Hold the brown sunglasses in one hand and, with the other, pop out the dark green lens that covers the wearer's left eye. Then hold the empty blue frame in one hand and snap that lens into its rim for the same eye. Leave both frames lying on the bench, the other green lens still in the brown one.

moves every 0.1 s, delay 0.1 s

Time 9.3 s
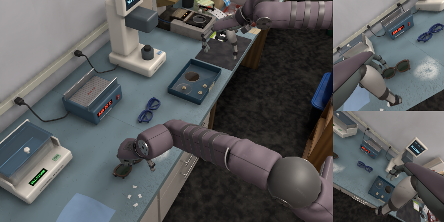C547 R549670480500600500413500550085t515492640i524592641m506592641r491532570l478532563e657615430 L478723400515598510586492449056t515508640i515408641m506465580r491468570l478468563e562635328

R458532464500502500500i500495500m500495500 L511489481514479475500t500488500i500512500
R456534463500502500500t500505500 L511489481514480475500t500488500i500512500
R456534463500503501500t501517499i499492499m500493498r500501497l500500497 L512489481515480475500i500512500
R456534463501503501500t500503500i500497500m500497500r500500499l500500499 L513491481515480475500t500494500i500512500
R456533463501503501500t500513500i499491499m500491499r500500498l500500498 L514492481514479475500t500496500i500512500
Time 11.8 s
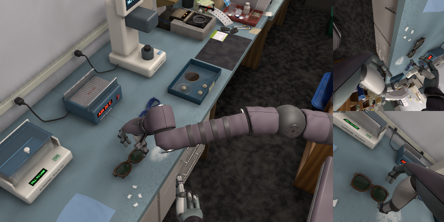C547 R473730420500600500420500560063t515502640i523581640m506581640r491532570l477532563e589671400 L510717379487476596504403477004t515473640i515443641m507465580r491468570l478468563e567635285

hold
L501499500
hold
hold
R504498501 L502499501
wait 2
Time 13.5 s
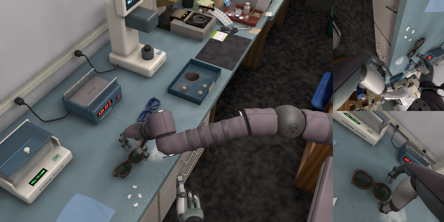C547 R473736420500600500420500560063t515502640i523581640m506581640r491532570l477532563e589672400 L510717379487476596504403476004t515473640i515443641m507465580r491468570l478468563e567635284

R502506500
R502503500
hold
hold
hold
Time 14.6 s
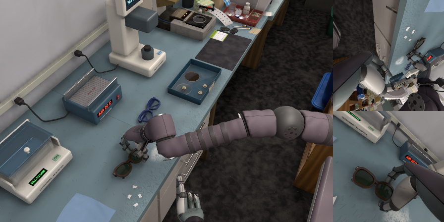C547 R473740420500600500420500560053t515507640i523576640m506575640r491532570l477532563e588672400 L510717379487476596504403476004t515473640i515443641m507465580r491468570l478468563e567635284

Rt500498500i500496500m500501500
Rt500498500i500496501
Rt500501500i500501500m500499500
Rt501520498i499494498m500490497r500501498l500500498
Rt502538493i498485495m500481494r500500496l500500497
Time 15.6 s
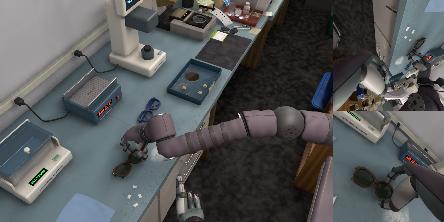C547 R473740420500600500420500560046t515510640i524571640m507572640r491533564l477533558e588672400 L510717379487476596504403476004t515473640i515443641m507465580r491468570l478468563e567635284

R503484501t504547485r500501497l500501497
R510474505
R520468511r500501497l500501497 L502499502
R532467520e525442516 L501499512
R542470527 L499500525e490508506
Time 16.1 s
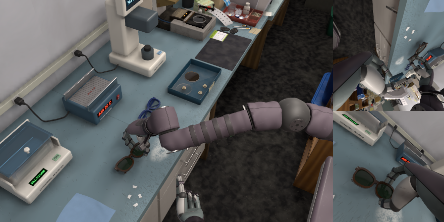C547 R475733421500600500420500560046t515510640i524571640m506572640r491534560l477534554e591665401 L510717379487476596504403476004t515473640i515443641m507465580r491468570l478468563e567635284

R548473530r500502499l500501499 L496500543e483513513
R549475531 L495501557e477517520
R545477528 L494501566e474518528
R539480524 L494501568e475519532
R530484518 L495501562499499499500e478517533
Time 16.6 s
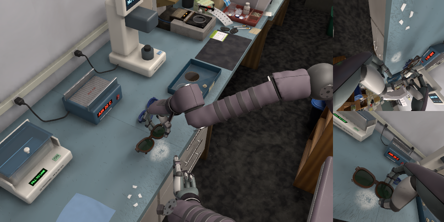C547 R495720434499600500420499560046t515511640i524571640m506572640r491536558l477535552e606640408 L508718400487475596504403476004t515473640i515443641m507465580r491468570l478468563e560640291

R523488514 L496501553
R514492508 L497500541
L498500531
L499500518
L500500508
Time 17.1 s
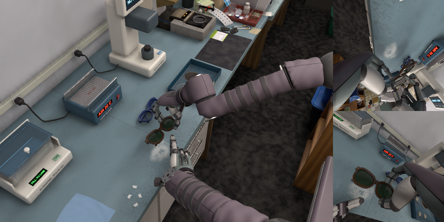C547 R502717439500600500420500560046t515511640i524571640m506572640r491536558l477535552e613632410 L505718420486476596503403476004t515473640i515443641m507465580r491468570l478468563e553646302

hold
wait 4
R501499500
R500499500
hold
hold
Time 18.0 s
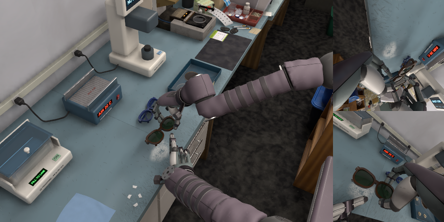C547 R502717439500600500420500560046t515511640i524571640m506572640r491536558l477535552e613632411 L505719421486476596503403477004t515473640i515443641m507465580r491468570l478468563e552647304

hold
R502499500 L501499506
L500499512501501501500
L498499520
L497500525
L498499526500501500500
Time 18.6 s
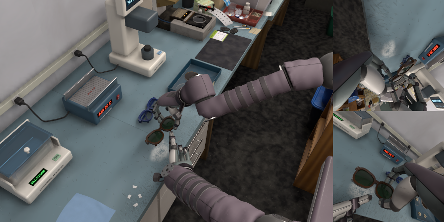C547 R502717439500600500420500560046t515511640i524571640m506572640r491536558l477535552e613632410 L505719424487476596503403476004t515473640i515443641m507465580r491468570l478468563e551648306

L499499522
L499498517
L499497513
L500496509
R501499500 L501496507
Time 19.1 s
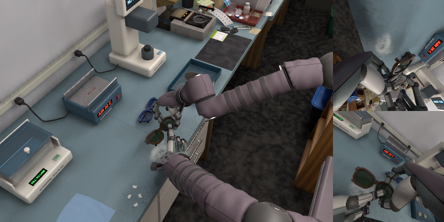C547 R502717439500600500420500560046t515511640i524571640m506572640r491536558l477535552e613632410 L503718433488476596503403476004t515473640i515443641m507465580r491468570l478468563e550650313

L501496504
hold
L501497502
hold
Li499500500
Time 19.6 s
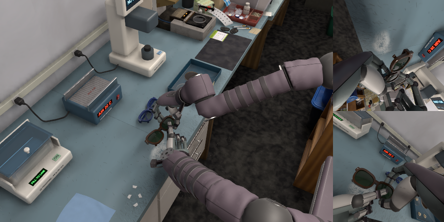C547 R502717439500600500420500560046t515511640i524571640m506573640r491536558l477535552e613632411 L503718435488476596503403476004t515473640i515443641m507465580r491468570l478468563e550649314

hold
hold
Lt500494500
L502498501i500501500
hold
L502497500t500495500
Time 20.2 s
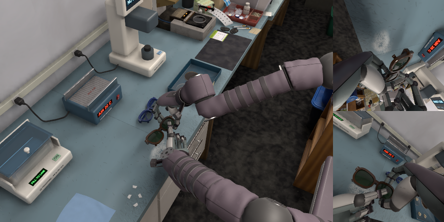C547 R502717439500600500420500560046t515511640i524571640m506573640r491536558l477535552e613632410 L503717435488476596503403476001t515469640i515442641m507465580r491468570l478468563e550649315

Lt500495500
hold
L501497501t501499499i501504498
L501496501t501496498i502509497m500500498r500500498l500500498
Rt505547485i496475492m499475491r500500499 L501494501t501491496i502515494m500500496r500500496l500500497
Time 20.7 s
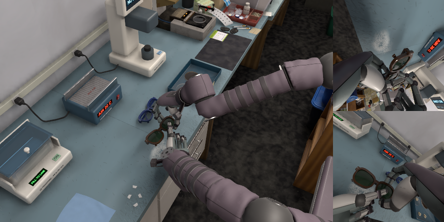C547 R502717439500600500420500560046t515511640i524571640m506573640r491536558l477535552e613632411 L503717435488476596503403476000t515463640i515442641m507465580r491468570l478468563e550649315

L501493500t501488495i502518493
L501492500m500500496r500500496l500499497
L502491500t501492497m500500496r500499496l500499497
L502491501t500493498m500500496l500499497
L502492501m500500496r500499497l500499497
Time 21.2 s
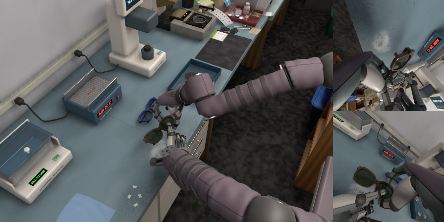C547 R502716439500600500420500560046t518510640i522571640m505572640r491536557l477535552e613632411 L503716435488476596503403476000t516458637i515443641m507465574r491468565l477467558e551648315

Lt500494498m500500496r500499497l500499497
Li502518493m500500496r500499497l500499497
Rt501547485m500477491 Lt501491496i502514494m500499497r500499497l500499497
Lt501490496m500499498r500499497
L501500499m500498498r500499498l500499498
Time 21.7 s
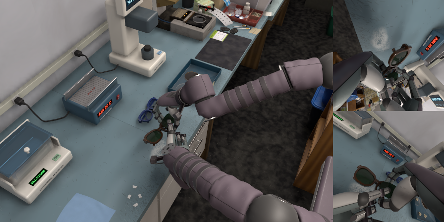C547 R502717439500600500420500560046t518510640i522571640m505572640r491536557l477535552e613632410 L503713435488475596503403476000t515461638i515446640m507465568r491466560l477466554e552647315

hold
Rt500547485 Li501513495r500498499
L501500499
L501500499
hold
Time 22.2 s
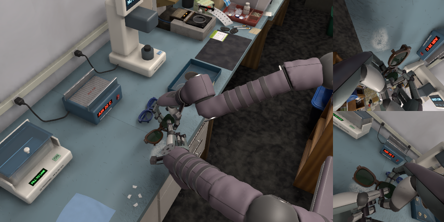C547 R502717439500600500420500560046t516511640i522571640m506572640r491536557l477535552e613632410 L503714435488476596503403476000t516460638i515446640m507463566r491463557l477465552e551647315

hold
L501500498
Rt500547485m500476491 L500501497
L498502496
L497503496
L497504496
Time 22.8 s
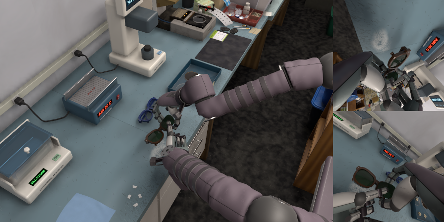C547 R502717439500600500420500560046t514511640i523571640m506573641r491536557l477535552e613632410 L503714434488476596503403476000t516460638i515446640m507463566r491463557l477465552e551647314

L498504496
L499503497
L500502498
L501502499
Rt505547485m499475490
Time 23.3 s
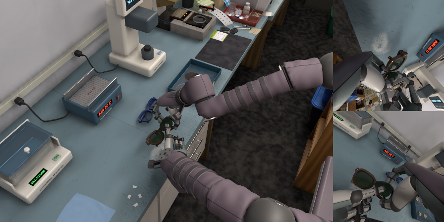C547 R502717439500600500420500560046t513511640i523571640m506573641r491536557l477535552e613632410 L501716433488476596503403476000t516461638i515446640m507463566r491463557l477465552e551648314

hold
hold
Lt500491497i501509496
Lt500497499i501503499
Lt500501500i500499500
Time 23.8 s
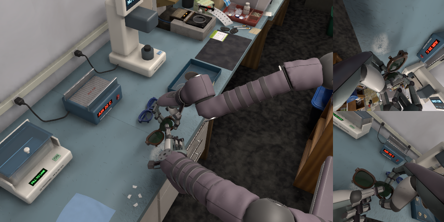C547 R502717439500600500420500560046t514511640i523571640m506573641r491536557l477535552e613632410 L501717433488476596503403476000t515461638i515446640m507463566r491463557l477465552e550648314

Lt500503500i500497500
Lt500504500i500496500
hold
Lt500505500m500501502r500501502l500501502
Lt500506501i500501500m500501507r500502506l500502505
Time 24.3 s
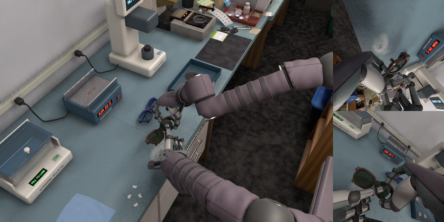C547 R502717439500600500420500560046t514511640i523571640m506573641r491536557l477535552e613632410 L501717433488476596503403476000t515466638i515442640m507463566r491463557l477465552e550648314

Lt500506501i500501500m500501507r500502506l500502505
L502500499t500505501m500500507r500502507l500502506
Rt505547485 L502501496m500501507r500502506l500501506
L503502485m500501506r500502506l500501505
L504501475
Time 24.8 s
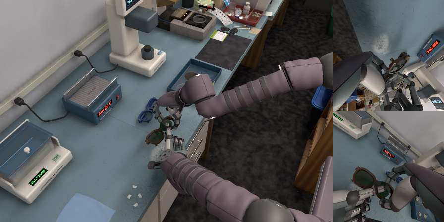C547 R502717439500600500420500560046t514511640i523571640m506573641r491536557l477535552e613632410 L501717432488476596503403476005t515473639i515442640m507464575r491466566l478468559e550649314

L505500470
L505499472i500502500
L504499478m500500501
L503499483
L503499490
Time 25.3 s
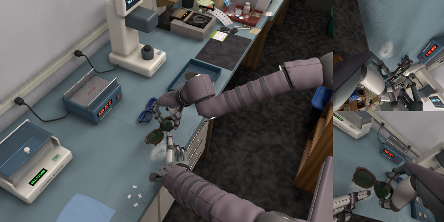C547 R502717439500600500420500560046t515511640i523571640m506572641r491536557l477535552e613632410 L503717422488476596503403476005t515474639i515442641m507465579r491468570l478468562e552646306

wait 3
Lr500500501
hold
hold
L501498501
hold
hold
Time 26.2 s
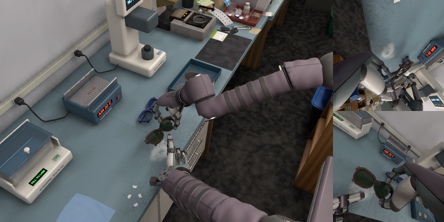C547 R502717439500600500420500560046t515511640i523571640m506572641r491536557l477535552e613632410 L503717419488476596503403476005t515474639i515442641m507465580r491468570l478468562e553646304

hold
R494503495t504545486i498476492m500476491 L504499489498500500500t500506500i500494500
R486509490t504542488i499478493m500478492 L507498476496499500500t500509500i500491500
R474516481t504539489i499479493m499479492 L510498458494499500500
R465521476t503537490i498480494m499480493 L512497445493499499500i500496500
R459524472t503536491i497481494 L513497437492500499500
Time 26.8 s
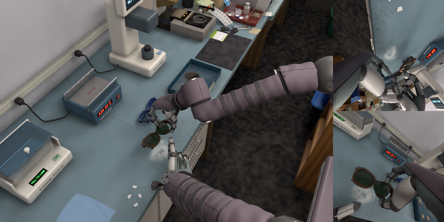C547 R498720436500600500420500560046t515510640i524571640m507573641r491536557l477535552e609636409 L504717412487479597503402480016t515481639i515434641m507465580r491468570l478468562e556641301

R457526472t502535491m500481493 L513496436491500499500
R457526471i498482495 L512496442492500499500
R459526472t502534492m499482494 L511497450493500499500
R469524479 L509498461494500499500
R480522486t501533492 L508498471
